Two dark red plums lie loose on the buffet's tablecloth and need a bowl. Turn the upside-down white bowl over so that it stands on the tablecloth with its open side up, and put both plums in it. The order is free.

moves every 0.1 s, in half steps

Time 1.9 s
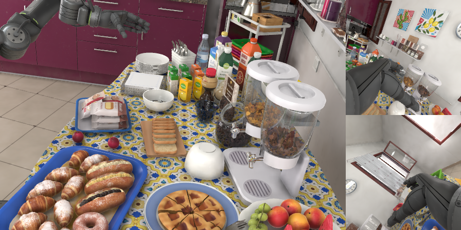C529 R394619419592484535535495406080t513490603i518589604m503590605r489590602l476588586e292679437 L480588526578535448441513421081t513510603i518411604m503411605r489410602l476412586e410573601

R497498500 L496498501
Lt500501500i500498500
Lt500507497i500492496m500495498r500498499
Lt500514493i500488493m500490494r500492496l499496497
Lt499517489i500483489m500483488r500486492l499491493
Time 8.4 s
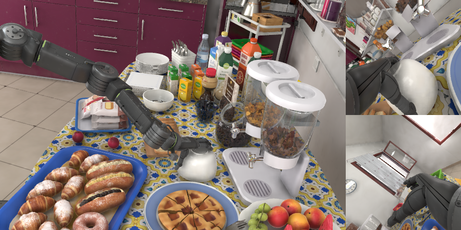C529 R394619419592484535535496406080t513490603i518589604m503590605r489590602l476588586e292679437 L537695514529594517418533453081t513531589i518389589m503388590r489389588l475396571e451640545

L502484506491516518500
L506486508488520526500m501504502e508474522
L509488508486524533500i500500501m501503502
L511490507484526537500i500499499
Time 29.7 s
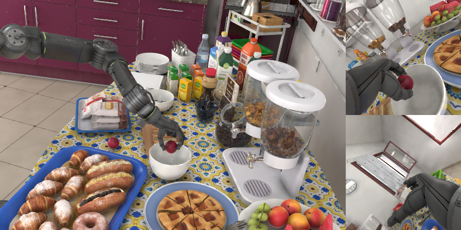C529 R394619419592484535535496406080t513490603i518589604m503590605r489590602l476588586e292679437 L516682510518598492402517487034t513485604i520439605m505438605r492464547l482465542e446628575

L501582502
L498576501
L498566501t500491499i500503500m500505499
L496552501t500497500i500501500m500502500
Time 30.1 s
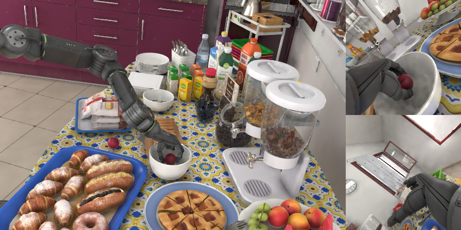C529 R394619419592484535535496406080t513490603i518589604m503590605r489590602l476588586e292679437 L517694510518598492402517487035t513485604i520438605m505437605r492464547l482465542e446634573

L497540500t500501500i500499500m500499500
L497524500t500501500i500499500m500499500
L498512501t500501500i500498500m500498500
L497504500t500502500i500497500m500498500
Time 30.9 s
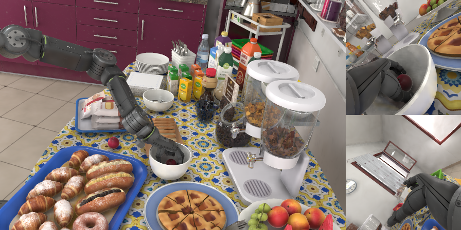C529 R394619419592484535535496406080t513490603i518589604m503590605r489590602l476588586e292679437 L516699510518598492402517487049t512492605i520431605m505430606r492466551l482467546e445637572

Lr500500502
Lr500500502l500500501
hold
Lr500500502l501500501
Lr500500502l500500501
L498496501l500500501
Ll500500501
Lr500500501l500500501
hold
Ll501500501
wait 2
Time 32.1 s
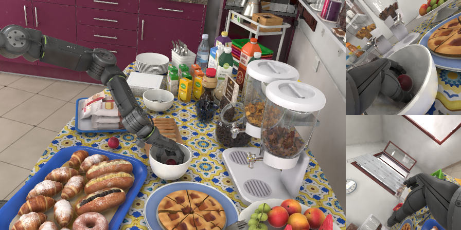C529 R394619419592484535535496406080t513490603i518589604m503590605r489590602l476588586e292679437 L517699510518598492402517487050t512492605i520430605m505429606r492466555l482467550e445637572

L497484500
L497468500
L497438500
L496414501
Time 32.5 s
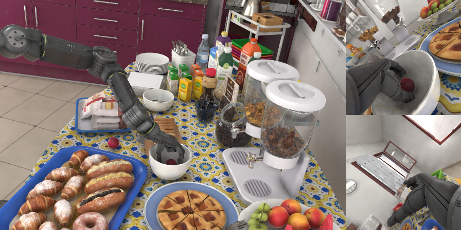C529 R394619419592484535535496406080t513490603i518589604m503590605r489590602l476588586e292679437 L517693510518598491402517487050t512492605i520430605m505429606r492466555l482467550e446635573

L494396505
L485394510497500500500t500503500i500497500m500497500
L470402523493500501500t500505500i500494500m500495500
L449418538486498502500
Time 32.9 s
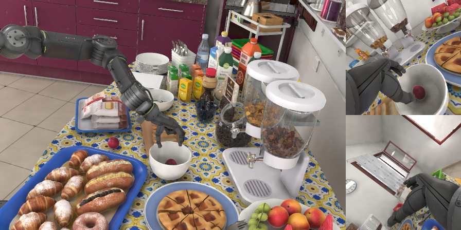C529 R394619419592484535535496406080t513490603i518589604m503590605r489590602l476588586e292679437 L514676512518598489402517487057t512495605i520426605m505426606r492466555l482467550e445626578

L424438559480498504500
L403456572473496505500e447344574
L391470582471496506500e429340571
L385480587470496507500
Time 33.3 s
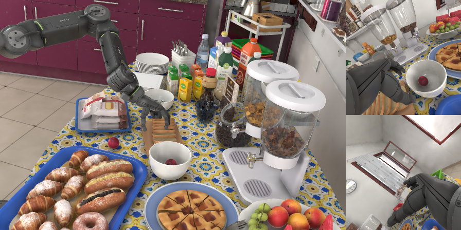C529 R394619419592484535535496406080t513490603i518589604m503590605r489590602l476588586e292679437 L499669523518595475402514483060t512497605i520424605m505425605r492466555l482467550e438602590

L382492590471496509500
L382504590471496509500
L385518587471496509500
L387532586472496508500
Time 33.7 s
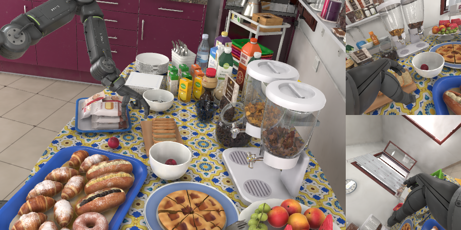C529 R394619419592484535535496406080t513490603i518589604m503590605r489590602l476588586e292679437 L480669537516590460403508479060t512497605i520424605m505425605r492466555l482467550e423586600

L388542582474496509500
L393544575475496508500e394526564
L411538560481498506500e402538555
L436530542485498505500e423534542
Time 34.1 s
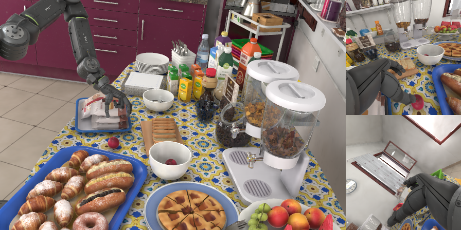C529 R394619419592484535535495406080t513490603i518589604m503590605r489590602l476588586e292679436 L464676549514585449403502476060t512497605i520424605m505425605r492466555l482467550e405589610

L461518522493500504500e454520523
hold
hold
hold
hold
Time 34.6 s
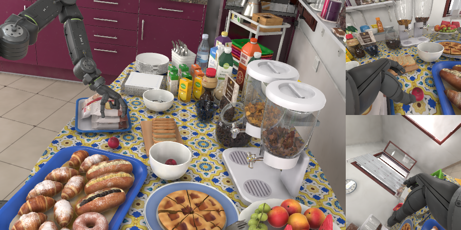C529 R394619419592484535535496406080t513490603i518589604m503590605r489590602l476588586e292679437 L461678551513584447403500476060t512497605i520424605m505425605r492466555l482467550e400591613

hold
L499506496
L501516492
L504534480
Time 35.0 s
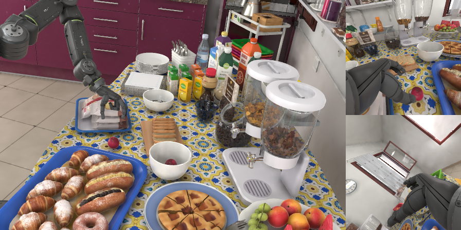C529 R394619419592484535535496406080t513490603i518589604m503590605r489590602l476588586e292679437 L461679550513584447403500476060t512497605i520424605m505425605r492466555l482467550e401592613

L505548472
L506560466
L506564466
L505560469
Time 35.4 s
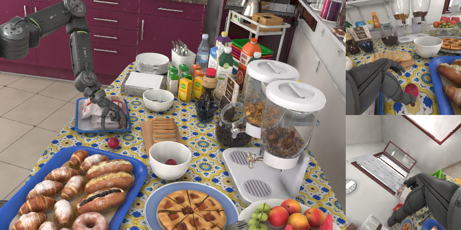C529 R394619419592484535535496406080t513490603i518589604m503590605r489590602l476588586e292679437 L463689545513584447403500476060t512497605i520424605m505425605r492466555l482467550e409602612

L503554476
L501548483
L499544490t500498500i500503500m500503500
L499538493t500492500i500509500m500508500
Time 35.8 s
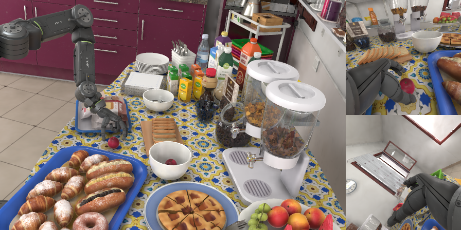C529 R394619419592484535535496406080t513490603i518589604m503590605r489590602l476588586e292679437 L463698542513584447403500476057t512496605i520426605m505426606r492466555l482467550e416609609

L499530496t500489500i500512500m500512500
L499520496t500489500i500512500m500512500
Lt500490500i500512500m500513500
Lt500502500i500505500m500500499
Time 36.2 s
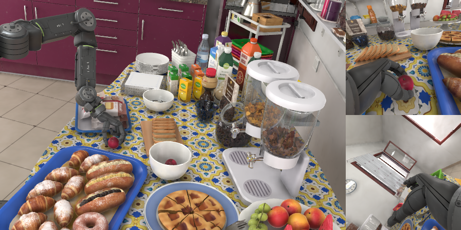C529 R394619419592484535535496406080t513490603i518589604m503590605r489590602l476588586e292679437 L463701541513584447403500476036t513487605i520440606m505438606r492466555l482467550e419611607

Lt500500499i500500499m500502499
Lt500494499i499501499m500503498r500500499
Lt501488498i499503499m500506498r500500497l500500498
Lm500505499
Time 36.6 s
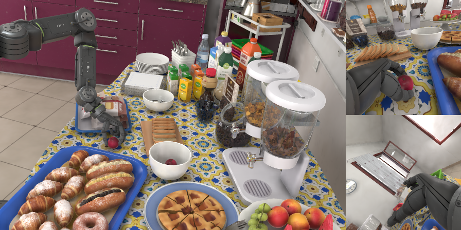C529 R394619419592484535535496406080t513490603i518589604m503590605r489590602l476588586e292679437 L463701541513584447403500476036t513487604i520440605m505438605r492466554l482467549e419611607

Lt500489499i500505500m500506499l500500498
Lm500507499r500500498l500500498
Li500506499r500500498
Lt500489498r500500498l501500498
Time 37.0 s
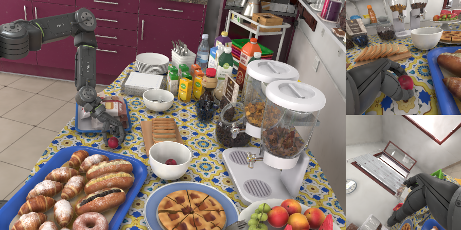C529 R394619419592484535535496406080t513490603i518589604m503590605r489590602l476588586e292679437 L463701541513584447403500476034t513486605i520441605m505439605r492466551l482467546e419611607

Lr500500498
L498492501t500488498r500500498l500499498
L500476497502500499500r500500498l500500498
L503448495
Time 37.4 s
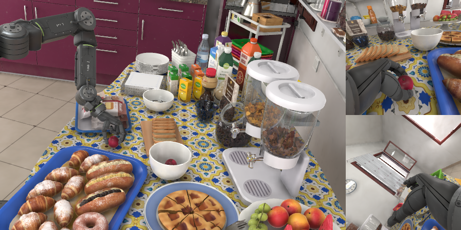C529 R394619419592484535535496406080t513490603i518589604m503590605r489590602l476588586e292679437 L464699541513584447403500476034t512486604i520441605m506438606r492466549l482466544e419611608

L508414491506502498500m500507498r499499498l500499499
L517392486509502498500
L527388477510502497500
L544402462510502497500
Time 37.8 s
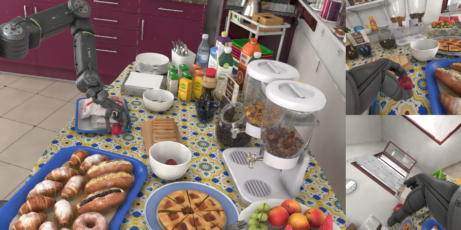C529 R394619419592484535535495406080t513490603i518589604m503590605r489590602l476588586e292679437 L467683538514586452403502477033t512486604i520442605m506438606r491465547l482465543e415602609

L564426448512502495500
L582452433515504495500
L597472423518504493500
L605484416519504494500
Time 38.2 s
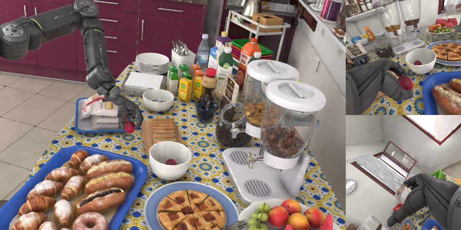C529 R394619419592484535535496406080t513490603i518589604m503590605r489590602l476588586e292679437 L481675528515590459402507480033t512486604i520442605m506438606r491465547l482465543e424601603

L609488412518502493500
L611490411518502493500
L611490411519502492500
L609490412519502492500
